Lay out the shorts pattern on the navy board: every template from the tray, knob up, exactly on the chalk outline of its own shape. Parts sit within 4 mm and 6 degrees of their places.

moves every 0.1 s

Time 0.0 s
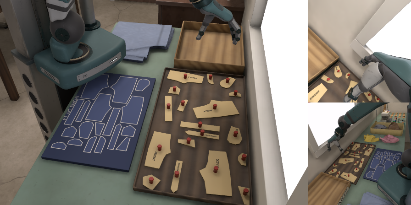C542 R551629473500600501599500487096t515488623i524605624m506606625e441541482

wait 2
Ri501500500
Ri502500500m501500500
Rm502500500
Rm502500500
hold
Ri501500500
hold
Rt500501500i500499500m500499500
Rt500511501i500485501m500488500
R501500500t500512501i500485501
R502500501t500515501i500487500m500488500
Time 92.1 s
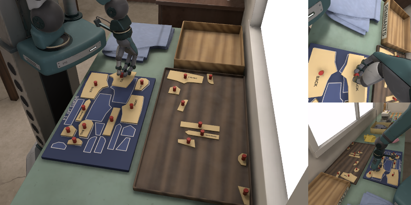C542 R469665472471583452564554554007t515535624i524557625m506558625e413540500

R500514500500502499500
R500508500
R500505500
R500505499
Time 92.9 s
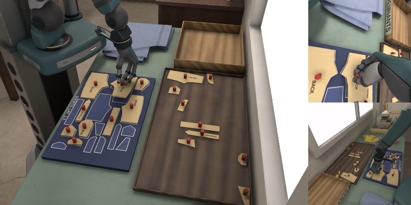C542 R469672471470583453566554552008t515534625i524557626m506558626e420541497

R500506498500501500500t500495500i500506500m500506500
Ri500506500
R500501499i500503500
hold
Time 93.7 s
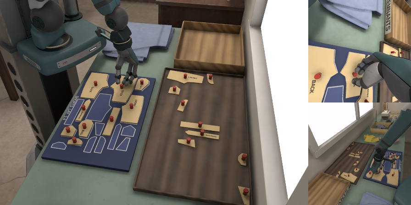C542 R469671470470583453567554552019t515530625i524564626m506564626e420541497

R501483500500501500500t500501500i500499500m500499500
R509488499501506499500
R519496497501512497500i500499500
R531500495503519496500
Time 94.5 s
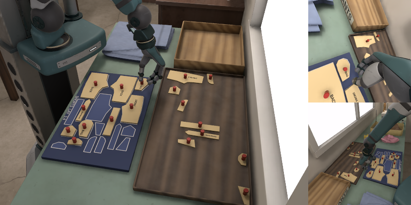C542 R494668468460590480590542512017t515531625i524563626m506563626e430544493

R547500494506531493500
R545501494506530493500
R541501495506527493500
R532501496505521494500
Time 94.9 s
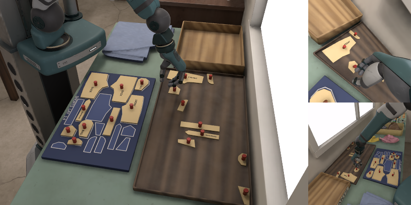C542 R512668466465594505591535477017t515531625i524563626m506563626e441549490

R523501497504515496500
R513501498502509497500
R507501499501505498500
hold
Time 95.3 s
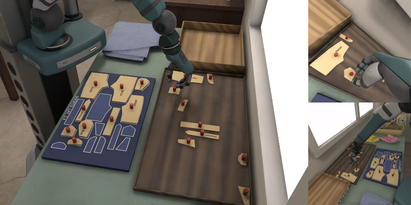C542 R517669466470595512589533467017t515531625i524563626m506563626e444551488

hold
hold
R501506504500498500500
R502512507
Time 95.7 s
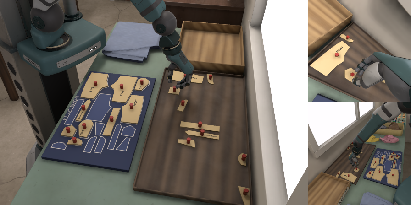C542 R518671467469595511589532468017t515531625i524563626m506563626e445552489

R502515505
R500515502500499500500
R500512501
R500509500
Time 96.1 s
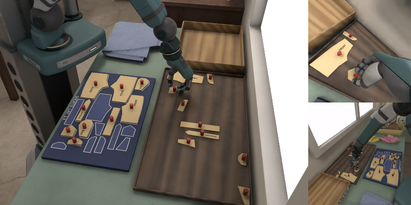C542 R518676468469595510589533469017t515531625i524563626m506563626e448554488

R500505500
hold
Rt500506499i500496500m500494499
hold
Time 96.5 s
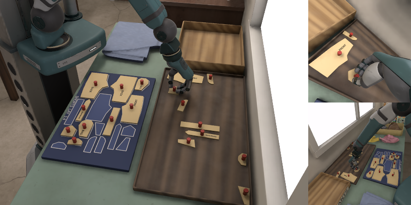C542 R518677468469595510589532469012t515533625i524559625m506560625e449555488

R499501500t500506500i500496500m500494500
Rt500499500i500496500m500496500
Ri500496500m500501500
Rt500503499i501500500m500499499
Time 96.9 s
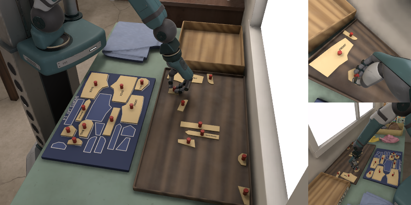C542 R518677468469595510589532469009t515532625i524555625m506557625e449555488

Ri500501500
hold
hold
R500497500
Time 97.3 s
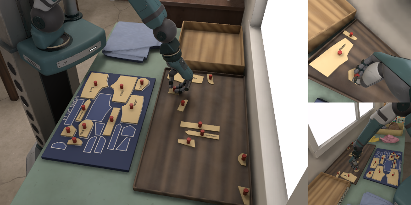C542 R518677468469595510589532469008t515534625i524557625m506558625e449555488

R500492500
R500484500
R499478498
R492478491499500500500
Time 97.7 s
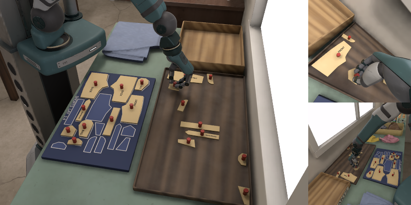C542 R518670467469595510589532469007t515535624i524557626m506558625e446552489

R485482481498499500500
R476489468496498500500
R469496458495497501500
R463499452494497502500
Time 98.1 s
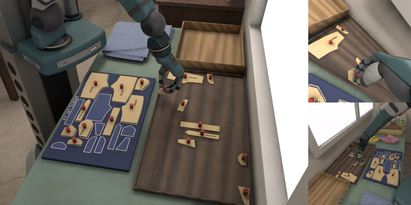C542 R507666453469595504590531470007t515535624i524557626m506558625e438549487

R461499449494497502500
R460499447494498503500
R461499447495498504500
R462500449495498504500
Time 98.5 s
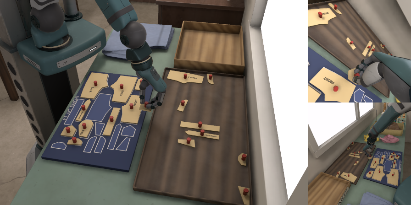C542 R491666432465594496590532470007t515535624i524557626m506558625e432548481

R465500454496497504500
R472500463497498503500
R479501472498499503500
R487501482
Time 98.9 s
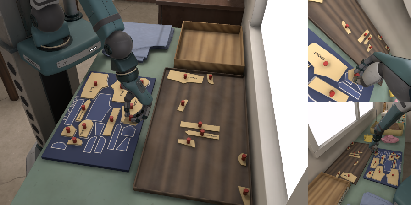C542 R480666418461592491589535471007t515535624i524557626m506558625e429548476

R492501490499499501500
R496501496
hold
hold
hold
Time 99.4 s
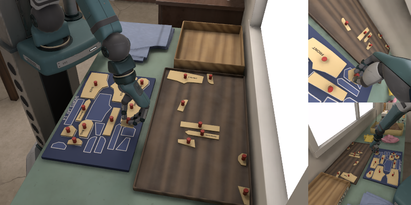C542 R479666416461591490589535472007t515535624i524557626m506558625e429549475

R499510500499501499500
R499519500
R500519500
R500514500
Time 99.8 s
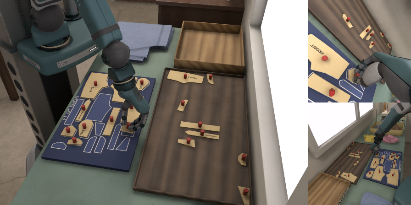C542 R479673416461592490589534471007t515535624i524557626m506558625e431550472

R500508501
R500504500
R500502500
Rt500502500
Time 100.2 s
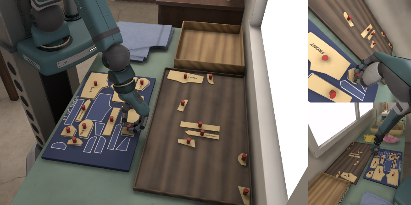C542 R479674416461592490589534471007t515535624i524557626m506558625e432551471

R500501500t500501500m500499500
R499501499500501500500t500499500i500501500m500501500
R499501498t500497500i500504500m500504500
R499500498t500495500i500506500m500506500
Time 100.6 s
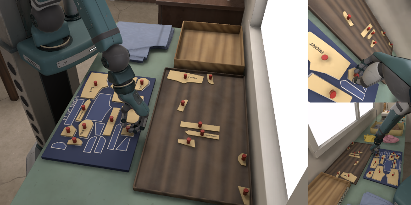C542 R479675416461592491589534470011t515533625i524558625m506560625e432551471

Ri500507500
Ri500507500
hold
Ri500505501
hold
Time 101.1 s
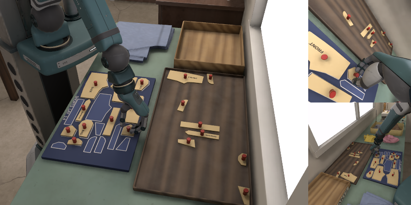C542 R479675416462592490589534470019t515529625i523564625m506564626e432551471

hold
R499497500i501503501
R499493500t500501500
R499486500i501500500
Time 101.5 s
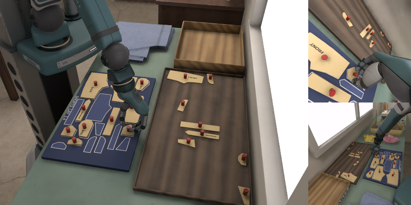C542 R478672416461592490589534470020t515530625i524567626m506564626e431551472

R502482499t500502500i500498500m500499500
R511487498501502499500t501506499i499496499m500497499
R522496498503504499500t500501500i500496500m500499500
R536500496504506499500
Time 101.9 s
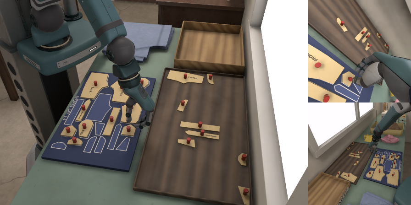C542 R485668415462592494588534467014t515533624i524563625m506562625e432550473

R547500495505507499500t500498500i500499500
R554500495506509499500
R558501495506510499500
R559501495506511499500
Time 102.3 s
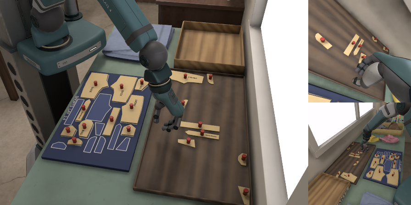C542 R508668413463593508584537459016t515531624i524562625m506563626e444559467

R558500495506512499500
R554500495505511499500
R549500496504510499500
R539501497503508499500
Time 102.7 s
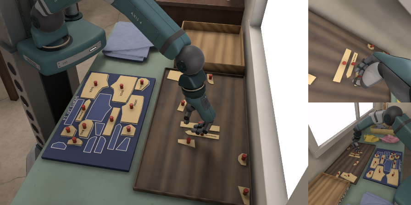C542 R530668411466592521576540449016t515531624i524562625m506563626e457573462

R529501497502506499500
R517500498501504500500
R509500499501502500500
hold
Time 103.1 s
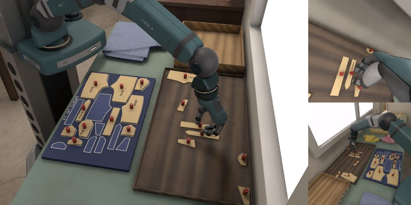C542 R536669411467591524574541446016t515531624i524562625m506563626e462581460

R501500500
hold
hold
R502506503
R504513506500499499500
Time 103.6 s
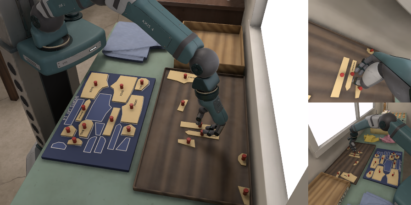C542 R537670412467591524574541447016t515531624i524562625m506563626e463582460

R503516505
R501515502
R500512500500500500500
R500509500
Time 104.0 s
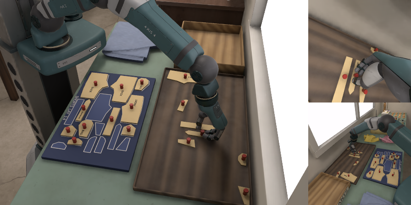C542 R538676413467591524574541447016t515531624i524562625m506563626e464584460

hold
R500501500
Rt500505500i500496500m500494500
R500501500
Rt500505500i500496500m500494499
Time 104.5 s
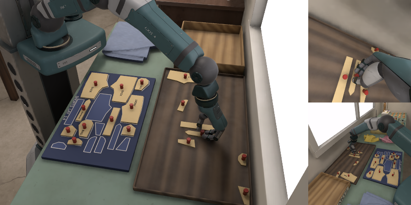C542 R538677413467591523574540447010t515534625i524559625m506559626e464584460

R500501500t500499500i500496500m500499499
Ri500496500
Rt500503499i500501500m500498499
Ri500502500
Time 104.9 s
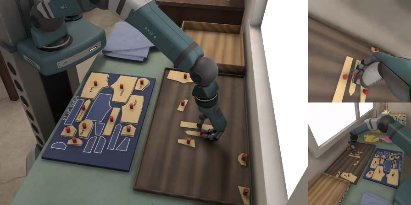C542 R538677413467591523574540447009t515533625i524556625m506558625e464584460

hold
hold
R500496500
R500491500
R500483500
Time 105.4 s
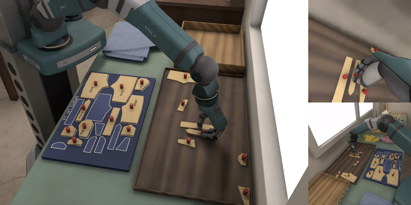C542 R538675413467591524574540447008t515535624i524558625m507557625e464584460

R498477500500501500500i500499500
R488475499501506499500
R476478498502513498500
R461486497503521497500
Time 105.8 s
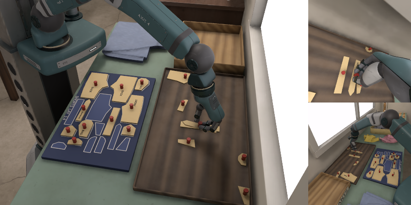C542 R533666412471592527570540441008t515535624i524558626m507557625e459576462

R450495496504527497500
R443499495505532497500
R440500495505534497500
R437500496506535497500
